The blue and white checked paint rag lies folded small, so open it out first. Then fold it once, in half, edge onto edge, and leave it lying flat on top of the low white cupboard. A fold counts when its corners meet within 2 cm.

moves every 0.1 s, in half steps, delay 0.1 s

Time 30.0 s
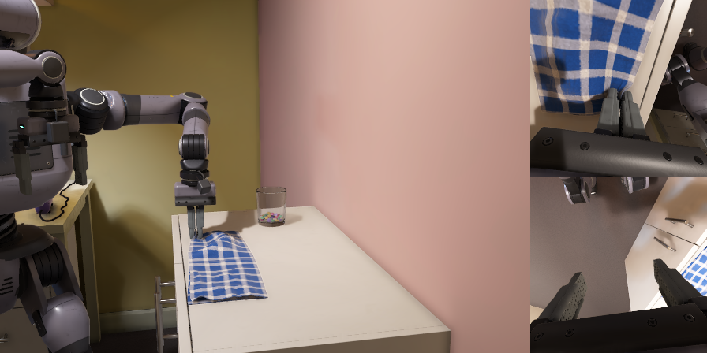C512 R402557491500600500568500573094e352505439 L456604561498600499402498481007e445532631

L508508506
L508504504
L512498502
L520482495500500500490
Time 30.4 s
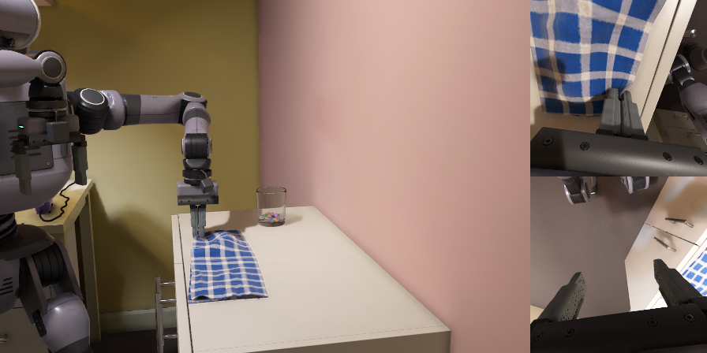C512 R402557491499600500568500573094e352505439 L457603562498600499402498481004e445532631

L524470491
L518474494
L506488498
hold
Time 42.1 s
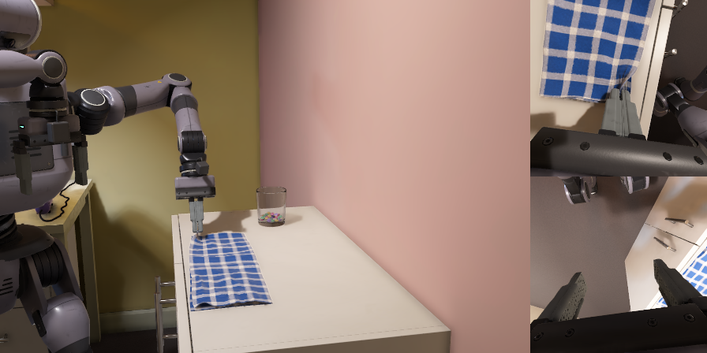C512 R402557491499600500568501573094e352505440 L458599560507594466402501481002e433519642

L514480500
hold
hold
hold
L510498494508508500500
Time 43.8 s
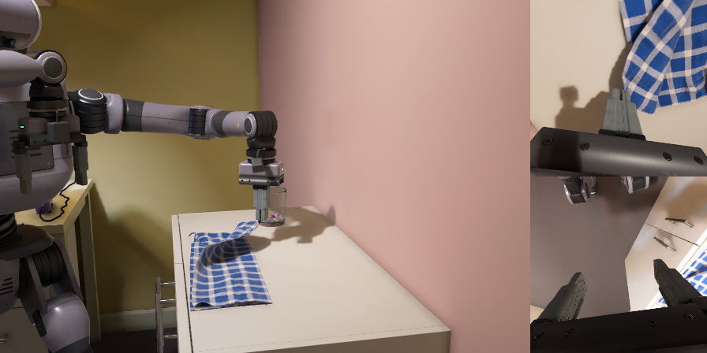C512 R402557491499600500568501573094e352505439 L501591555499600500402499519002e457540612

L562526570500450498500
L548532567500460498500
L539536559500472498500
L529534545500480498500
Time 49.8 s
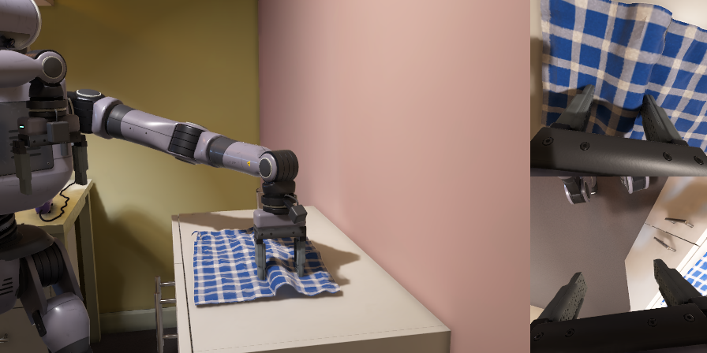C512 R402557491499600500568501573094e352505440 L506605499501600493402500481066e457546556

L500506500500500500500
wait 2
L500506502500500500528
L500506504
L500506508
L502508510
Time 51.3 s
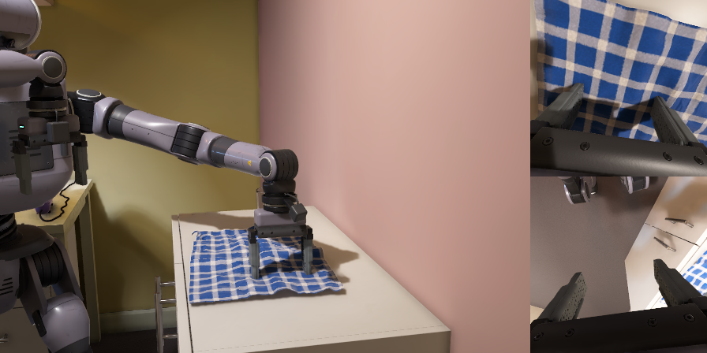C512 R402557491499600500568501573094e352505440 L506605501501600493402500481093e458546558

L500466502500502500500
L496452488500514496500
L489454476502530494500
L489466470504550492500
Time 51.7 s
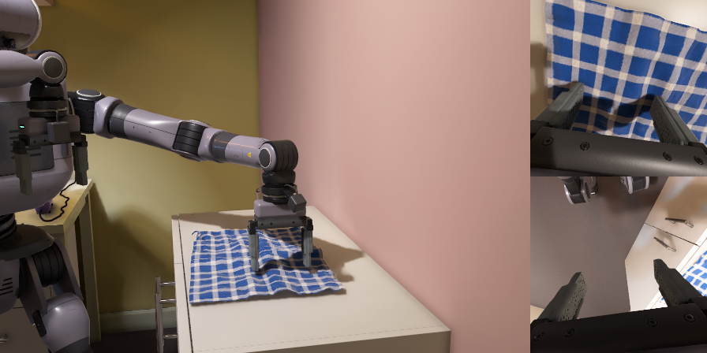C512 R402557491499600500568501573094e352505440 L506599500502600493401501484094e459544559

L491482476504564490500
L493488474504570488500
L491488472504572486500
L489488468504572488500
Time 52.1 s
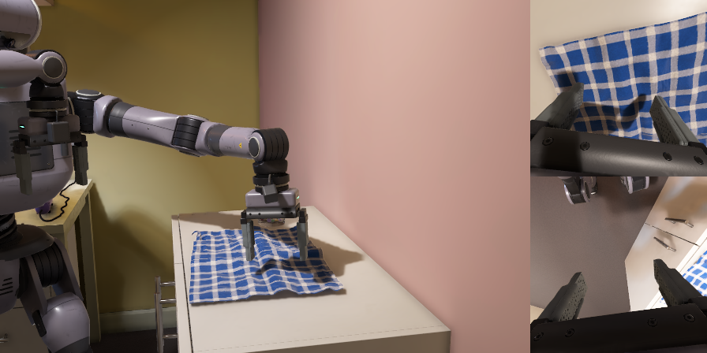C512 R402557491499600500568501573094e352505440 L504594495507600494404508528094e458541556

L487488466502570488500
L487488464502572488500
L487490466504572488500
L487490464504570488500
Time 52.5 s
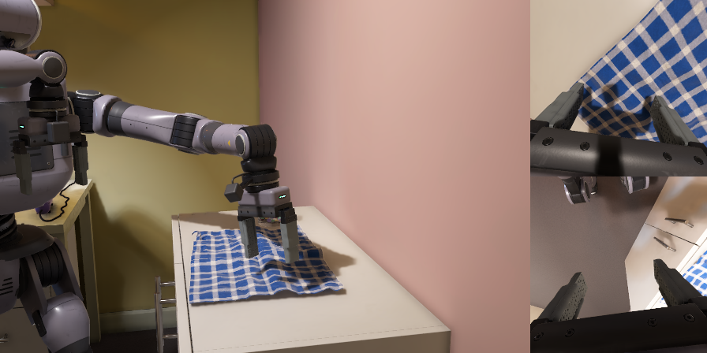C512 R402557491499600500568501573094e352505440 L502591488512599491433515573094e458540554

L487490466504564488500
L489492474502550490500
L494494484502534494500
L498496492500518498500
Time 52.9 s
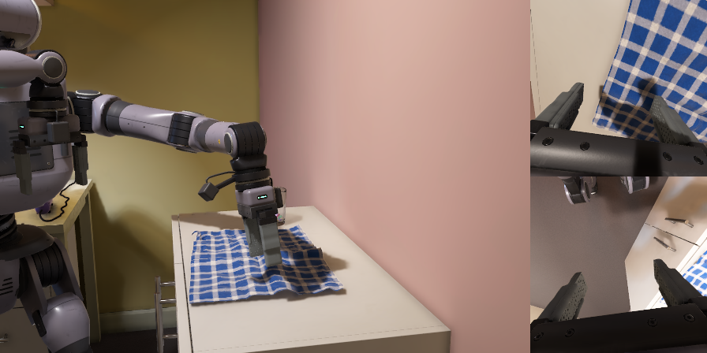C512 R402557491499600500568501573094e352505440 L499589480515598486477517596094e457538552

L500500498500506500500
hold
hold
L490500516500498500476
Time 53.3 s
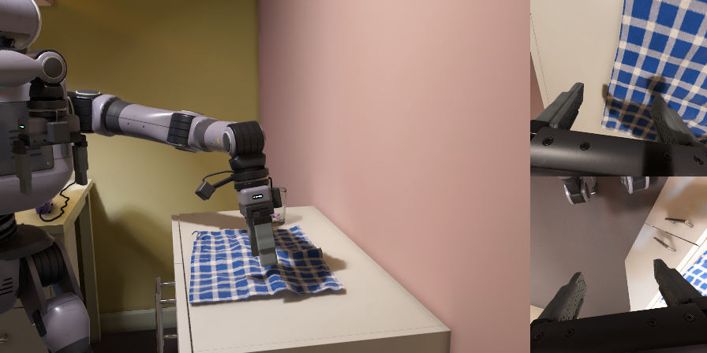C512 R402557491499600500568501573094e352505440 L499589480515598486482517597094e457538552

L479500537502500502500
L470502563504500504500
L460504579504500506500
L452504591504500506500
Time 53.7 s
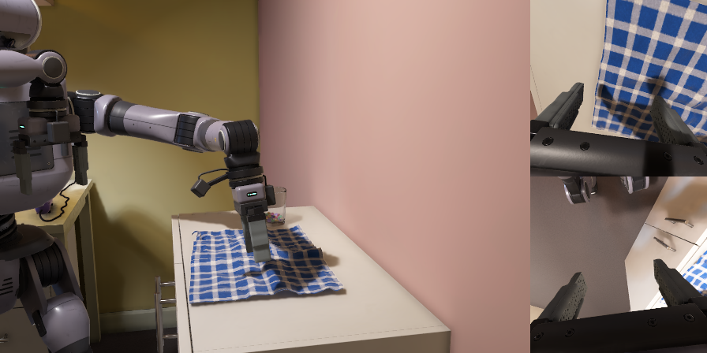C512 R402557491499600500568500573094e352505439 L494589489514598488481515597091e461540566

L450504597504500506500
L450504597506500508500
L448506597506500508500
L448504597506500508500
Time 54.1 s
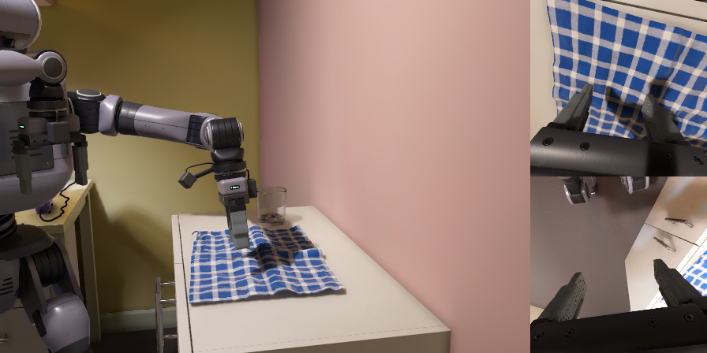C512 R402557491499600500568500573094e352505439 L483590510510599491481511598070e462541588

L450504597506498508500
L450504595506498506500
L450504595506500506500
L450504595506500508500
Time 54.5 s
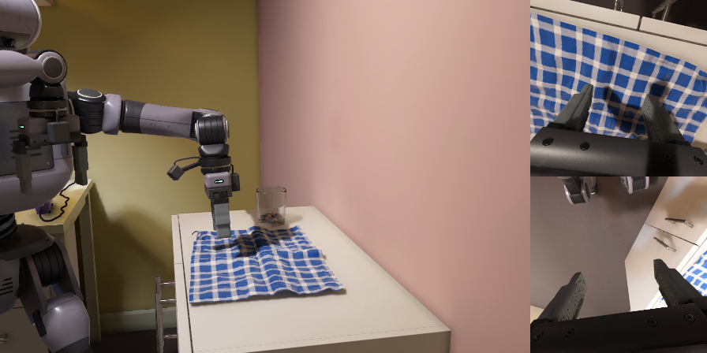C512 R402557491499600500568500573094e352505439 L472591531506600495480506598070e458539608

L450504595506500508500
L452504593504500506500
L456502585504500506500
L466502567
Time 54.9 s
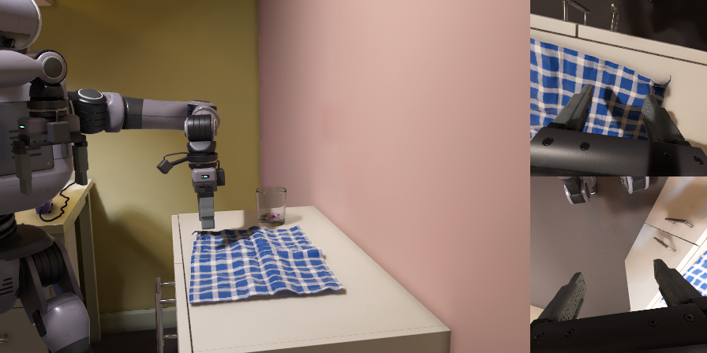C512 R402557491499600500568501573094e352505439 L462591551502600498480502598070e450533625

L477502545504500504500
L489502524
hold
hold
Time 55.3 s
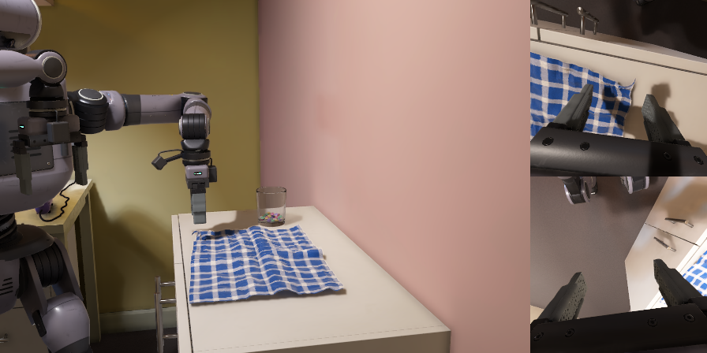C512 R402557491499600500568501573094e352505439 L458592559500600500480500598070e446531630

hold
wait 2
L500498498
hold
hold
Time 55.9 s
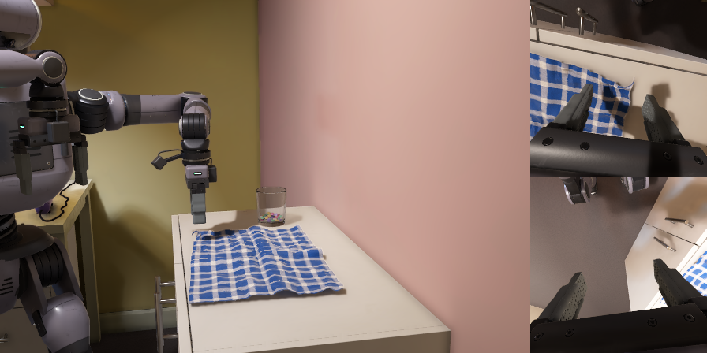C512 R402557491499600500568501573094e352505440 L458591559500600500480500598070e446531630

hold
L500514500500500500460
L500526498500500500460
L500532498500500500460
L500532498
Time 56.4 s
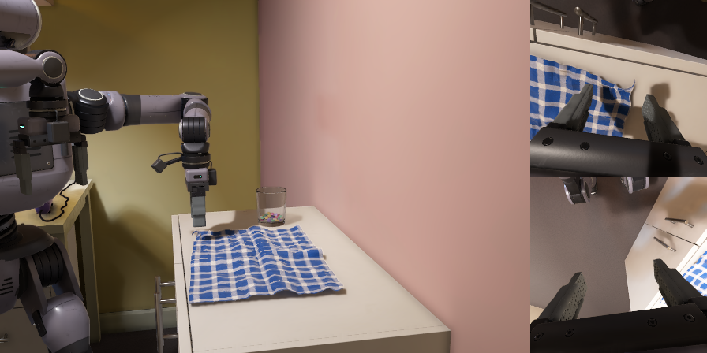C512 R402557491499600500568501573094e352505440 L458595559500600500480500598070e447532629

L500532500498502500460
L500532500498502500469
L500530500500500500500
L500526498
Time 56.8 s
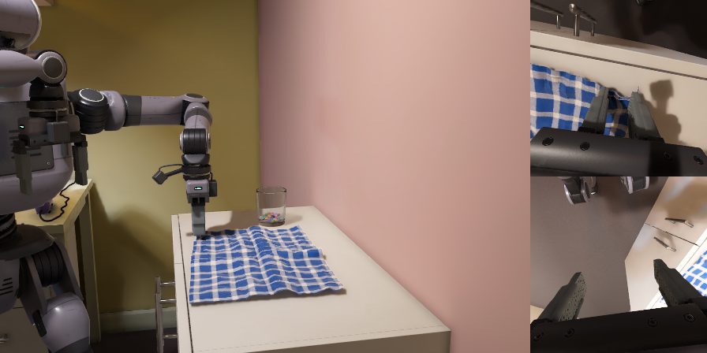C512 R402557491499600500568501573094e352505440 L458602559500600500481500598030e447533629

L500516498
L500506500
hold
L500500500
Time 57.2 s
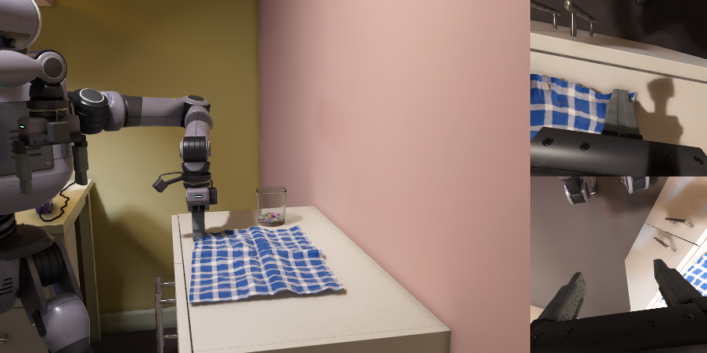C512 R402557491499600500568501573094e352505439 L458605558500600500481500598000e447534628

hold
hold
hold
L500502500
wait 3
L494502498
L484502498
L478502497
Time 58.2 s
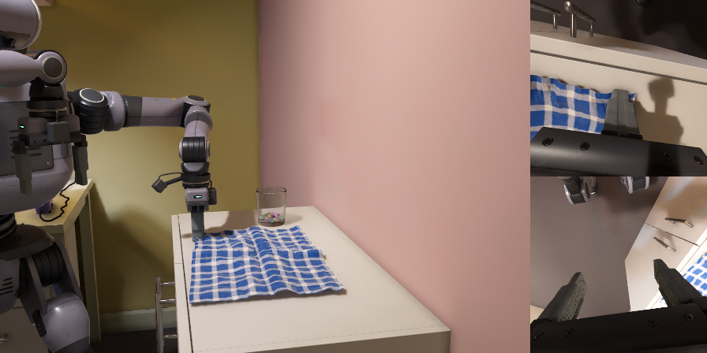C512 R402557491499600500568501573094e352505440 L456605558500600500480500598000e447534628

L476502497
L484502496
L492502500
hold
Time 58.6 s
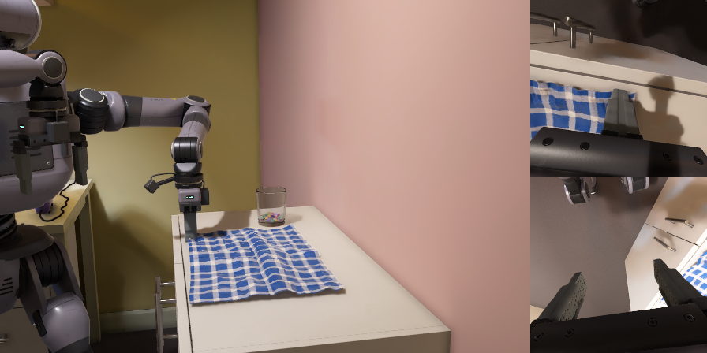C512 R402557491499600500568501573094e352505440 L453605558500600500481500598000e448534628

hold
L500498500
L500486500
L504470498500500500540
L514454496500500500540
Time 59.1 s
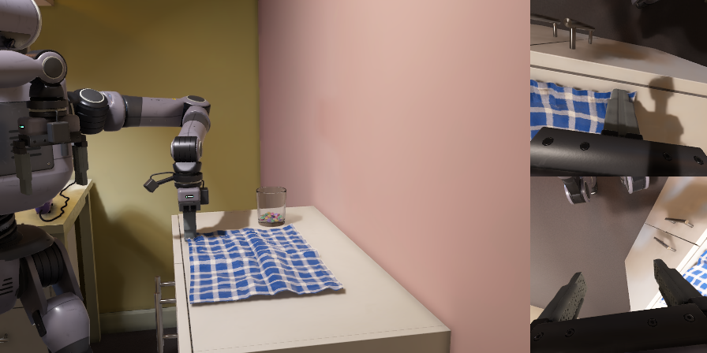C512 R402557491499600500568501573094e352505440 L453603558500600500480500598000e447533628

L522448491500500500540
L524456489500500500540
L518468492500500500530
L510482496
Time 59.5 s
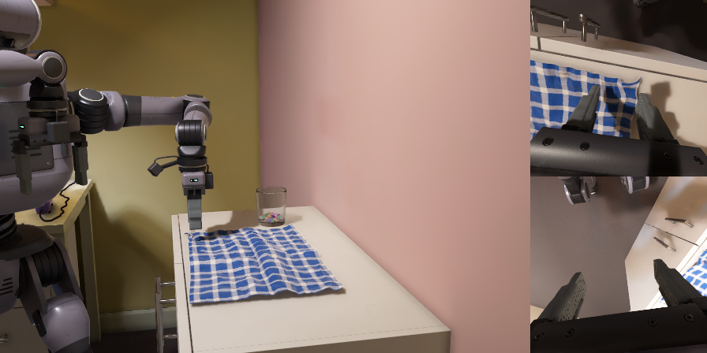C512 R402557491499600500568501573094e352505440 L457593556500600500481500598066e448533627

hold
hold
L510500482500500498475
L521496459502500496500
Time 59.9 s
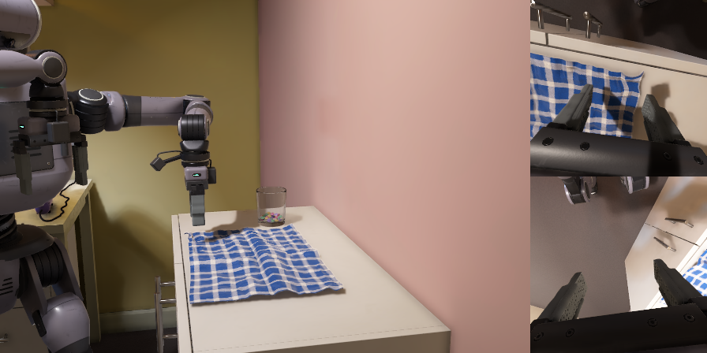C512 R402557491499600500568501573094e352505440 L458592556500600500481500598070e448533627

L534492435502502492500
L542490419502502490500
L548490409502502488500
L552488405502502486500
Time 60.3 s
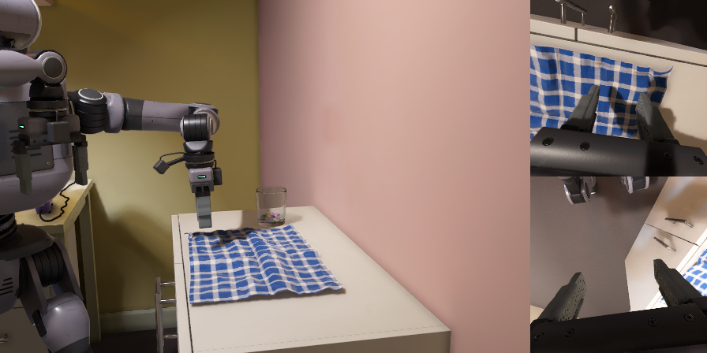C512 R402557491499600500568501573094e352505440 L466590541506600501482500598045e458540609

L554490403502504486500e529508395
L554494403502504486500e521502395
L556496403502502486500
L558502405502502484500
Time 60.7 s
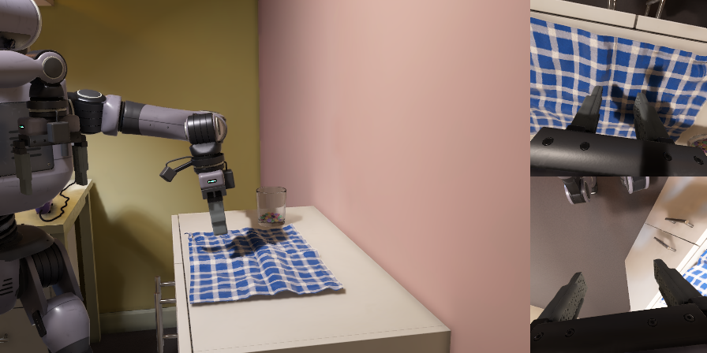C512 R402557491499600500568501573094e352505440 L477588520515599503484500599045e462542587

L560506408502502484500
L562510408502502482500
L564512408502502482500
L564514410502502482500
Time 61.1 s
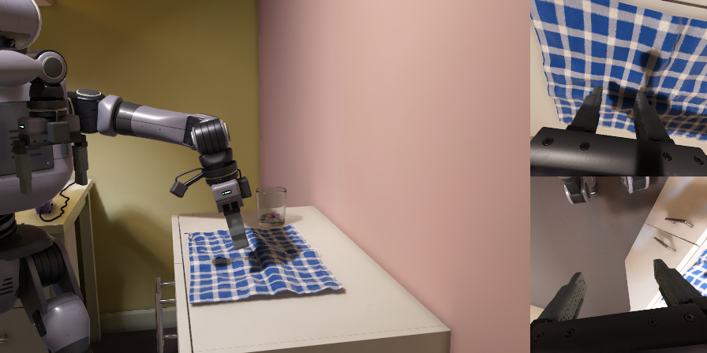C512 R402557491499600500568501573094e352505440 L490590500526596505485500599045e461541565

L562514414502502482500
L556514421502502484500
L546510437500502486500
L533508457500502490500
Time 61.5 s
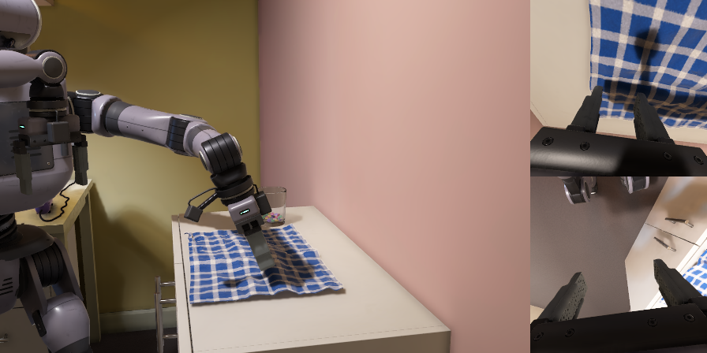C512 R402557491499600500568501573094e352505440 L502592482537593506485499599045e452539543

L519504478500500494500
hold
L504500500
hold
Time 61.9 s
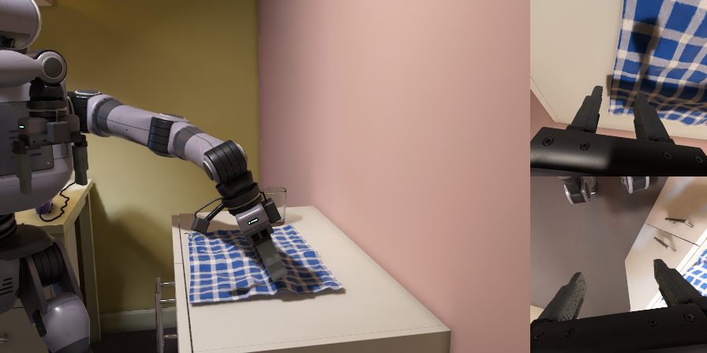C512 R402557491499600500568501573094e352505439 L505593477540592506486500599045e448538537

L502502500500500500503
L502510500
L500520500
L500526502500500498500
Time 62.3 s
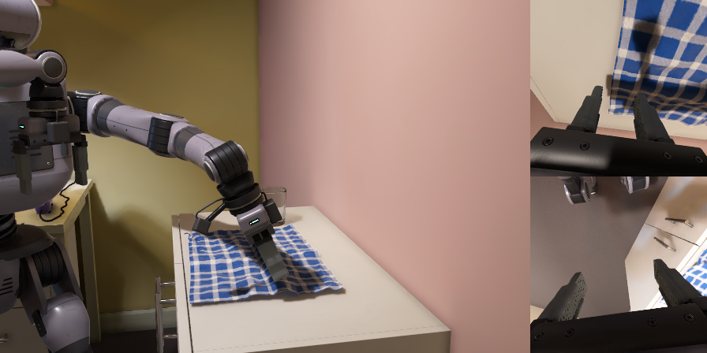C512 R402557491499600500568501573094e352505439 L505594478540592506485500599045e447539537

L500528502
L500526502
L500528500
L502526500
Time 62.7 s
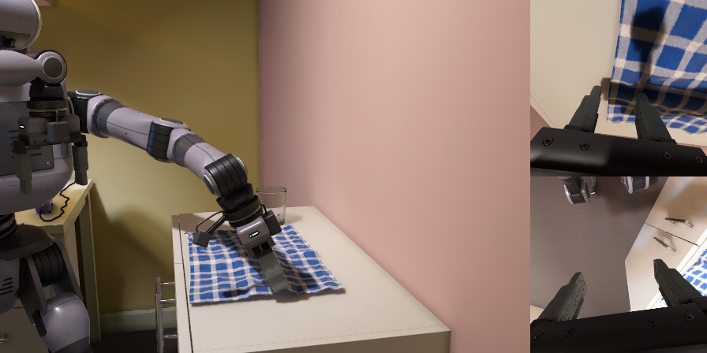C512 R402557491499600500568501573094e352505439 L505600478541591506485500599048e447542536

L500524500
L500514502
hold
hold
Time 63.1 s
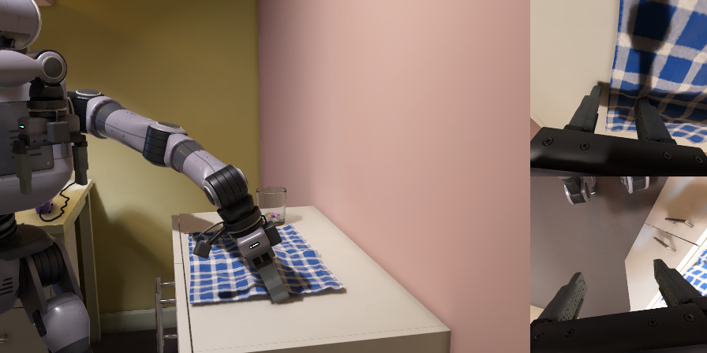C512 R402557491499600500568501573094e352505439 L505604478541591506486500599048e446543536

L500504504500500500489
L500504508500500500477
L500504510
L498504510500500500467
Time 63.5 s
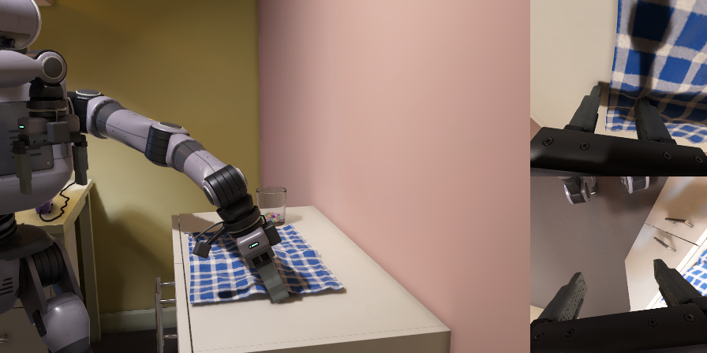C512 R402557491499600500568501573094e352505439 L505604479541591506486500599030e447544538

L498504508
L498504510500500502494
L500504512500500502494
L500504510500500500495
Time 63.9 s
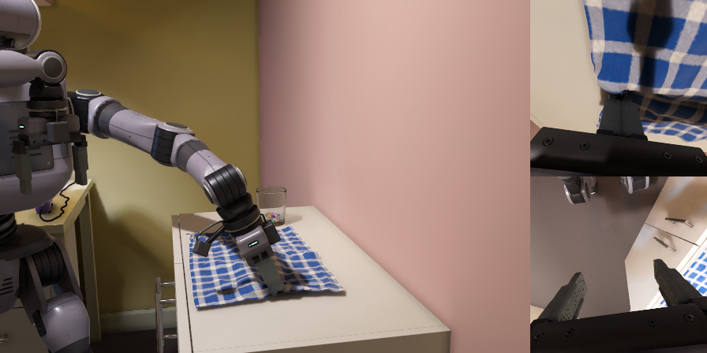C512 R402557491499600500568500573094e352505439 L505604481541591506486500599004e450544541

L498504510
L498504512
L500504512
L500504512
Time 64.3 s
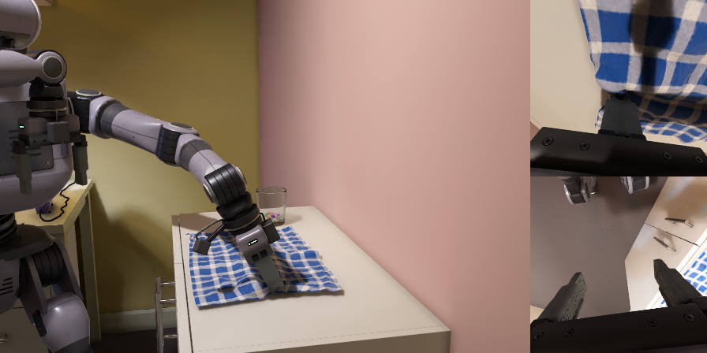C512 R402557491499600500568500573094e352505439 L504604482541591505486500599002e451544544

L498498512
L498490514
L499470524
L497454530
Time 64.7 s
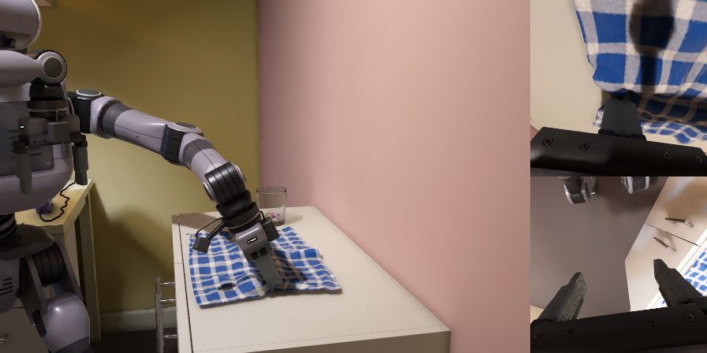C512 R402557491499600500568501573094e352505439 L504603484541591506486500599002e453544547

L497466522
L498490508
hold
hold
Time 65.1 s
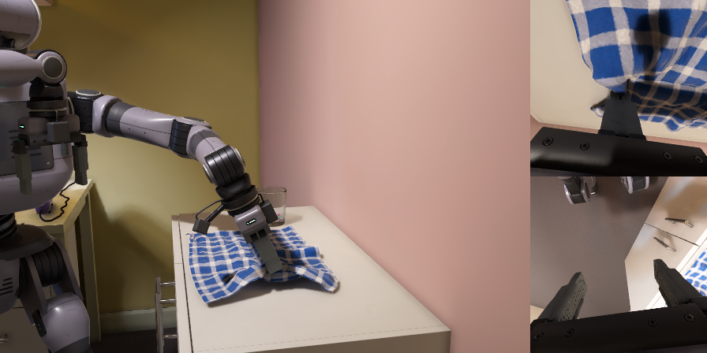C512 R402557491499600500568501573094e352505439 L504597489541591506486500599002e457542553

hold
L496488514500500502500
L491474532498498504500
L489460552498496506500
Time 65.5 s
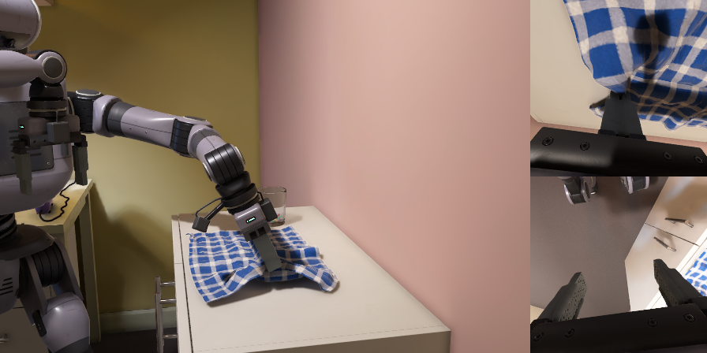C512 R402557491499600500568501573094e352505439 L503594492540592505485500599002e459541558

L486454564498494508500e522490565
L484454572498494510500
L482460578498496508500
L482468580496496504500
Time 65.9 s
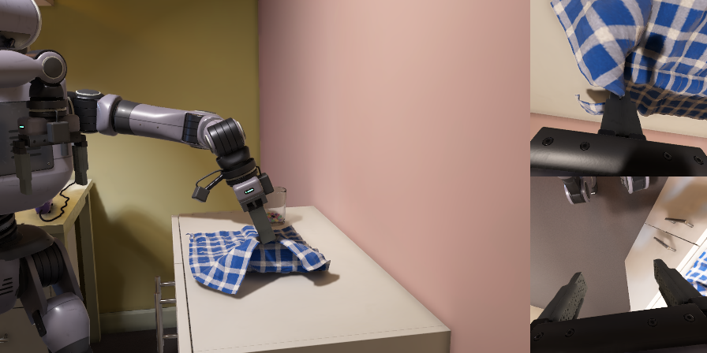C512 R402557491499600500568501573094e352505439 L500585507535594505482501598002e463539574

L482478582494498502500
L484488584492500500500
L484494586490500498500
L484502584488500498500
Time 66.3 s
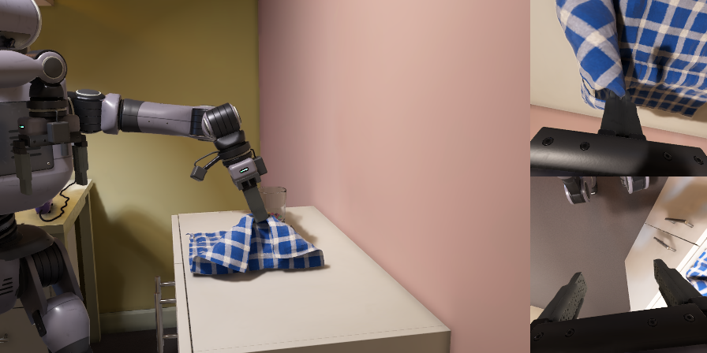C512 R402557491499600500568500573094e352505439 L496581525535594499482508598002e462537596

L484508582488500498500
L484514580488500498500
L486518578486500498500
L488516564488500498500
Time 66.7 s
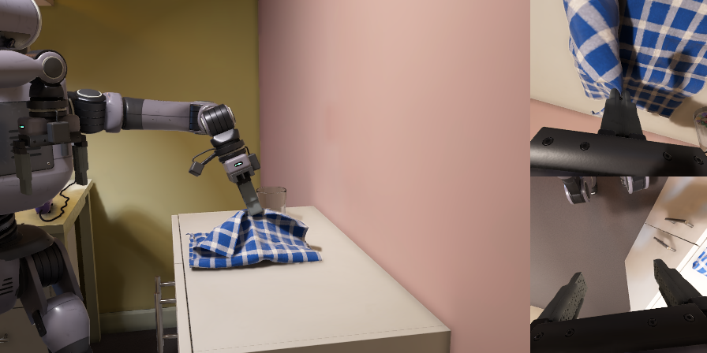C512 R402557491499600500568500573094e352505439 L493584542537593490482517597002e454535618

L491512546492500498500
L495506522
L500502508
hold
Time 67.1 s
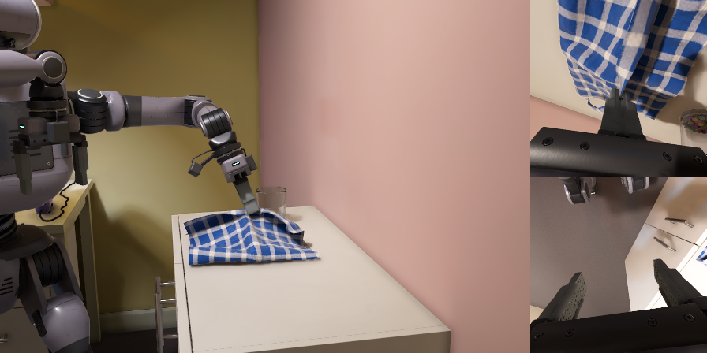C512 R402557491499600500568501573094e352505439 L491585549537592487482521596002e450533625

hold
hold
hold
hold
L500506508494498498500
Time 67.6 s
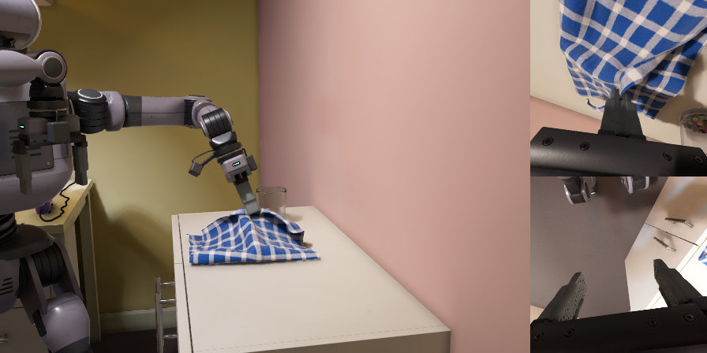C512 R402557491499600500568501573094e352505440 L491585549537592487482521596002e450533625

L498514516488498496500
L497522528482498492500
L497526536478496491500
L497532540474496489500
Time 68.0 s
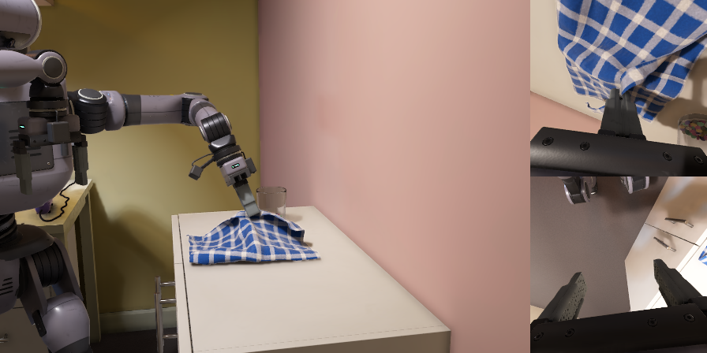C512 R402557491499600500568501573094e352505439 L491589553541589479481531593002e443529633

L497534538472498489500
L495540534472500491500
L495542530476500493500
L497534520480500497500
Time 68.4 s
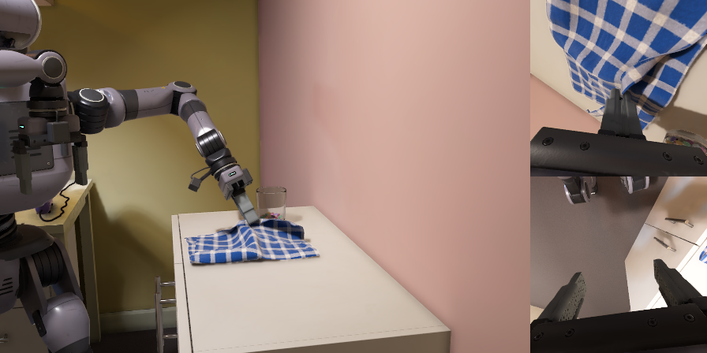C512 R402557491499600500568501573094e352505439 L490597561548580463483550585002e435523641

L496524512486500498500
L498512506
L500504502498500500500
L500500500
